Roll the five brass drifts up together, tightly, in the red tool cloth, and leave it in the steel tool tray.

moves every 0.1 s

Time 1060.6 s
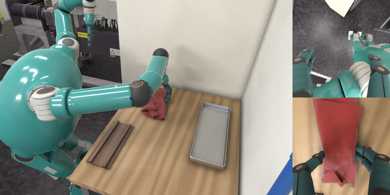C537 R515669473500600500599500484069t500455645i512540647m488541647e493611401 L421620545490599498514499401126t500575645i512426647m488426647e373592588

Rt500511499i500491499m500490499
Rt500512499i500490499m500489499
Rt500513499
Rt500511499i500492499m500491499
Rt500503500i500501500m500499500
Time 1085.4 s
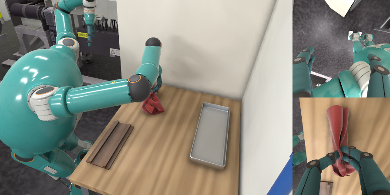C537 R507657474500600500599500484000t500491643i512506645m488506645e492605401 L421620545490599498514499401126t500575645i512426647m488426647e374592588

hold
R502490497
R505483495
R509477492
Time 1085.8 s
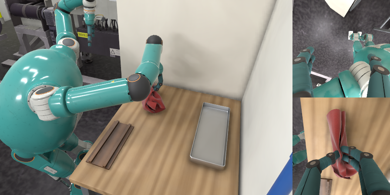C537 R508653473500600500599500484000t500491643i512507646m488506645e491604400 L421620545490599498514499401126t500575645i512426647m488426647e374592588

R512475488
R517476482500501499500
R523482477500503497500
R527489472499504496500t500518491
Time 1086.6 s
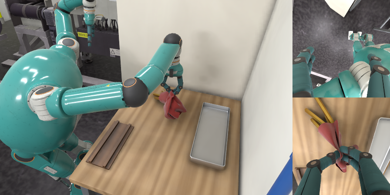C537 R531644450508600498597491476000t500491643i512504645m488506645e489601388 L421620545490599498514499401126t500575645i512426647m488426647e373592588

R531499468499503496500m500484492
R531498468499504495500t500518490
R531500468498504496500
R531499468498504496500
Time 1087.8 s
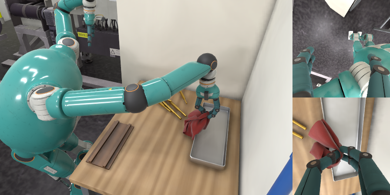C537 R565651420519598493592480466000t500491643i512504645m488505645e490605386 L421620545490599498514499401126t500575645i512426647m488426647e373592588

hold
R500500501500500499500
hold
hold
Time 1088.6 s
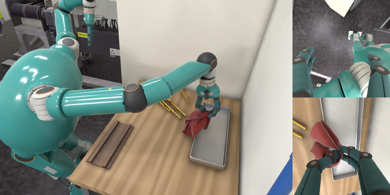C537 R565648420520598493592479466000t500491643i512504645m488505645e490605386 L421620545490599498514499401126t500575645i512426647m488426647e373592588

R495465498
R491458497500501501500
R484456495500504501500
R478461493501508502500
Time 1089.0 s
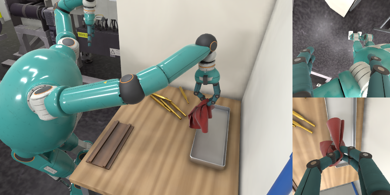C537 R560630418519598492590480462000t500491643i512504645m488505645e488596387 L421620545490599498514499401126t500575645i512426647m488426647e373592588

R474469491502512502500
R471477490503514503500
R470482490503514503500e487485478
R470483490503515503500i500486493e484480479
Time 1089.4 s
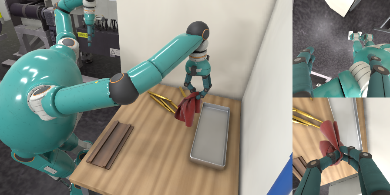C537 R547620414514599493581485443000t500491643i512504645m488505645e483590378 L421620545490599498514499401126t500575645i512426647m488426647e373592588

R469482490503515504500e483480481
R469482490503515504500e482481482
R470483490503515504500e484486483
R470483490503515504500e486491484
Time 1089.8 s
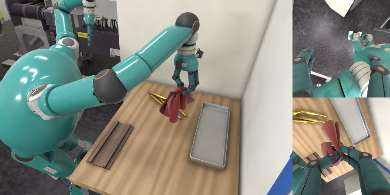C537 R533612410507600495566492425000t500491643i512504645m488505645e475582369 L421620545490599498514499401126t500575645i512426647m488426647e373592588

R470483490503515503500e486493483
R470483490502514503500e486494484
R470482490503514504500
R473484491503514504500
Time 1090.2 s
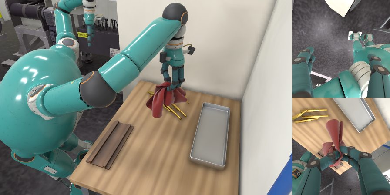C537 R519604405502600499548498412000t500491643i512504645m488505645e469579362 L421620545490599498514499401126t500575645i512426647m488426647e373592588

R479487493502511503500
R485491495501507502500e491495493
R492496497501504501500
hold
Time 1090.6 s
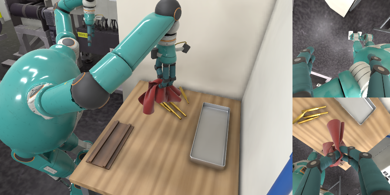C537 R514601403500600500539500408000t500491643i512504645m488505645e465578358 L421620545490599498514499401126t500575645i512426647m488426647e373592588

R500500500
hold
hold
hold
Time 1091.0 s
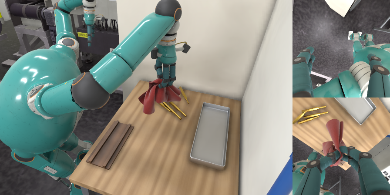C537 R514601403500600500539500408000t500491643i512504645m488505645e465578358 L421620545490599498514499401126t500575645i512426647m488426647e373592588

hold
hold
hold
hold
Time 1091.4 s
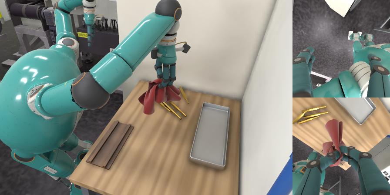C537 R514601403500600500539500408000t500491643i512504645m488505645e465578358 L421620545490599498514499401126t500575645i512426647m488426647e373592588

hold
hold
hold
R499507498500504500500
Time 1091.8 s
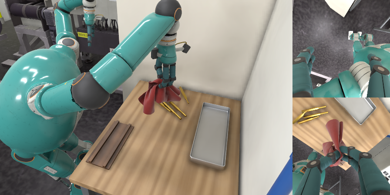C537 R514601403500600500538500407000t500491643i512504645m488505645e465578358 L421620545490599498514499401126t500575645i512426647m488426647e373592588

R498515495500508500500
R498523491500512500500
R498529489500516500500
R497532489500518500500
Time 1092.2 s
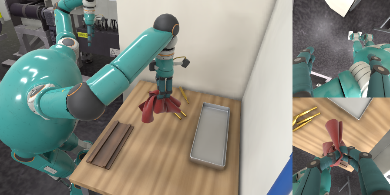C537 R513612399500600500518500402000t500491643i512504645m488505645e463582352 L421620545490599498514499401126t500575645i512426647m488426647e373592588

R497533489500518500500
R497533488500518501500
R497532488500518501500e490509486
R497532489500518500500e489508486
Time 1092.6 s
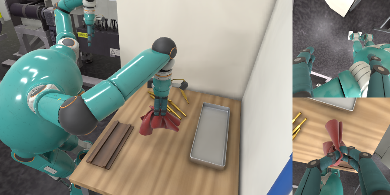C537 R511627394500600500490500400000t500491643i512504645m488505645e459587345 L421620545490599498514499401126t500575645i512426647m488426647e373592588

R496533489500518500500
R497534490500517500500
R499536493500515500500
R501535500500511500500
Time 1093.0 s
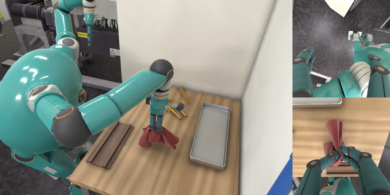C537 R510643391500600500467500406000t500491643i512504645m488505645e456592340 L421620545490599498514499401126t500575645i512426647m488426647e373592588

R503534505500507500500
R504530509
R504527511500501500500
R505525512e510502507
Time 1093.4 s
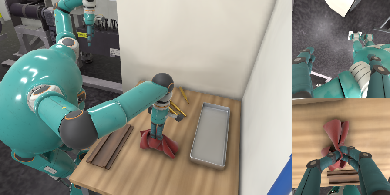C537 R512656395499600500462500407000t500491643i512504645m488505645e459595341 L421620545490599498514499401126t500575645i512426647m488426647e373592588

R506522514e511500509
R507517515
R507513516
R507511517
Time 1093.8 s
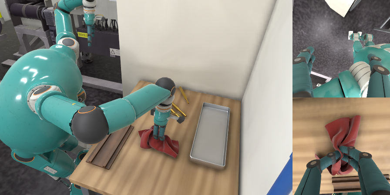C537 R515663402499600500462500407000t500491643i512504645m488505645e464595346 L421620545490599498514499401126t500575645i512426647m488426647e373592588

R507509517500500499500
R507508517
R507507516
R506507515
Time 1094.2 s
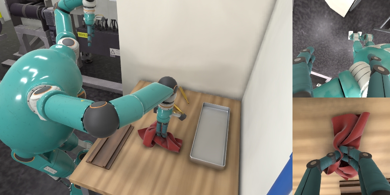C537 R518667409500600500462500407000t500491643i512504645m488505645e470596351 L421620545490599498514499401126t500575645i512426647m488426647e373592588

R505506514
R503504508
hold
hold
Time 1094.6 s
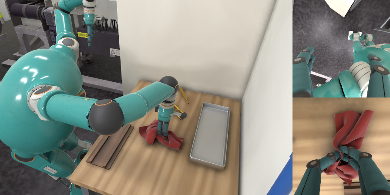C537 R519668412500600500462500407000t500491643i512504645m488505645e473596354 L421620545490599498514499401126t500575645i512426647m488426647e373592588

hold
hold
R501500501t500517491i500487493m500485493
R501500503t500507496i500497497m500495497
R501499504t500490501i500514501m500513501
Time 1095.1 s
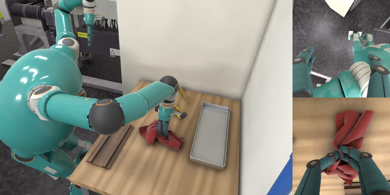C537 R519668413500600500462500407000t500491643i512504645m488505645e473596355 L421620545490599498514499401126t500575645i512426647m488426647e373592588

R502499503t500479502i500525502m500520501
R502498503t500476503i500525502m500524501
R501498503t500484502m500518501
R501497503m500509500
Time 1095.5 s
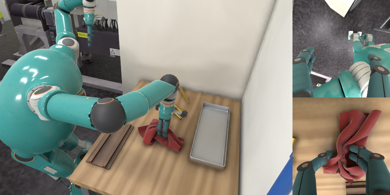C537 R520668414500600500462500407043t500469646i512529646m488528646e474596356 L421620545490599498514499401126t500575645i512426647m488426647e373592588

R501495503t500499500i500502500
R501488503m500501500
R501481503e499490505
R500473500
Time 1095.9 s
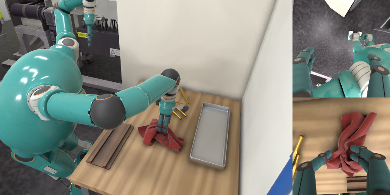C537 R520661415500600500462500407044t500469645i512530646m488530646e474594357 L421620545490599498514499401126t500575645i512426647m488426647e373592588

R499467496
R498466491
R497467489
R497471489
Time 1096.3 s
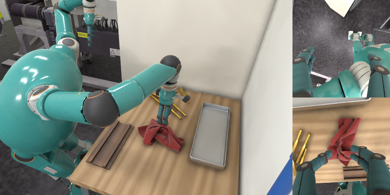C537 R519646412500600500462500407044t500469645i512530646m488530646e470590355 L421620545490599498514499401126t500575645i512426647m488426647e374592588

R497476490
R498486494
hold
hold
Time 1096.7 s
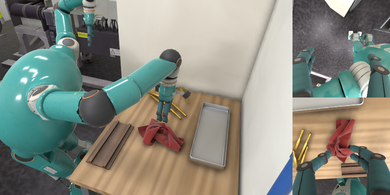C537 R519641409500600500462500407044t500469645i512530646m488530646e468588354 L421620545490599498514499401126t500575645i512426647m488426647e374592588

R501500500
R500500500500499500500t500504500i500496500m500496500
R494503503500494500500t500505500i500495500m500495500
R489506506500488500500t500505500
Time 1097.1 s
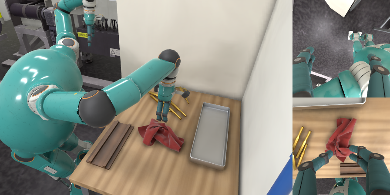C537 R517642410500600500468500405037t500472645i512526646m488527646e468588354 L421620545490599498514499401126t500575645i512426647m488426647e374592588

R485508507500485500500t500505500i500495500m500496500e497499497
R483510507500483500500t500502500i500499500m500499500
R482510508500482500500t500509498i500493499m500493499
R482510508500481500500t500503500i500498500m500498500
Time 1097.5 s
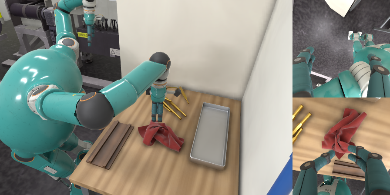C537 R510646414501600500495500400027t500478645i512522646m488522646e467589352 L421620545490599498514499401126t500575645i512426647m488426647e373592588

R482509508500481501500t500509498i500493499m500494499
R482510508500482501500t500497501i500501501m500501501
R482510509501482500500t500497501
R482509508501482500500m500502501
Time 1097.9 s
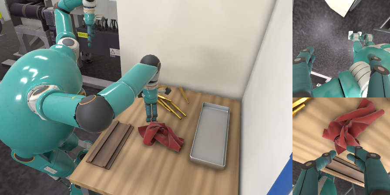C537 R501650418500600500523500403026t500478645i512521647m488522647e467590351 L421620545490599498514499401126t500575645i512426647m488426647e373592588

R482511508500482500500e500500500
R483513508500483500500e501501501
R488517505500488500500e502503501
R494521502500493501500
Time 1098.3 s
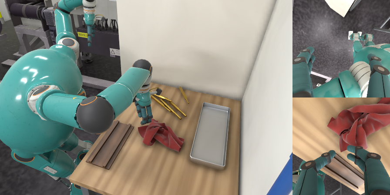C537 R495657420500600500544500410028t500477646i512522647m488522647e467591351 L421620545490599498514499401126t500575645i512426647m488426647e373592588

R498520501
R499518500500499500500
R500516501
R500515500
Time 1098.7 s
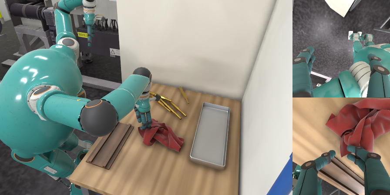C537 R495664420500600500545500411028t500477646i512522647m488522647e469594351 L421620545490599498514499401126t500575645i512426647m488426647e373592588

R500514500
R500513500
R500508500
hold
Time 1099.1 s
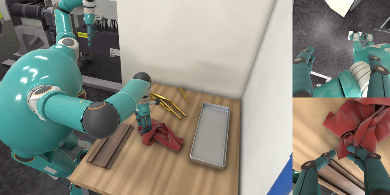C537 R495669420500600500545500411028t500477646i512522647m488522647e470596351 L421620545490599498514499401126t500575645i512426647m488426647e373592588

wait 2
R500501500t500505500i500495500m500495500
R500502500i500494500
R500502500t500505500m500494500
R500502500t500505500i500494500m500494500
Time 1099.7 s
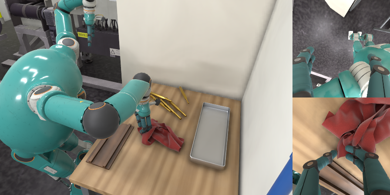C537 R495670420500600500545500411019t500482646i512517647m488518647e470596351 L421620545490599498514499401126t500575645i512426647m488426647e373592588

Rt500505500i500494500m500495500
R501501499t500505500i500494500m500494500
R501500499t500505500i500494500m500494500
Rt500505500i500494500m500494500
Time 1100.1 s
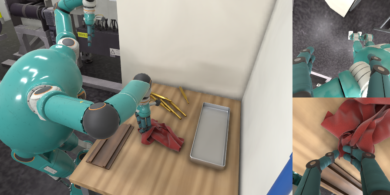C537 R495670420500600500545500411007t500487646i512511647m488511647e470596351 L421620545490599498514499401126t500575645i512426647m488426647e373592588

Rt500505500i500494500m500494500
Rt500505500i500494500m500494500
Rt500505500i500494500m500494500
Rt500505499i500494499m500494499
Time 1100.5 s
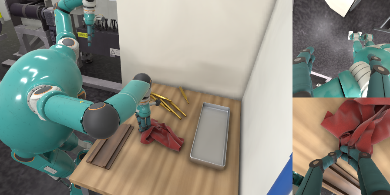C537 R495670420500600500545500411000t500492646i512505648m488505648e470596351 L421620545490599498514499401126t500575645i512426647m488426647e373592588

Rt500506499m500494499
Rt500507497i500494497m500494497
Rt500516492i500487494m500487494
Rt500524486i500480489m500480489
Rt500526484i500478488m500479488
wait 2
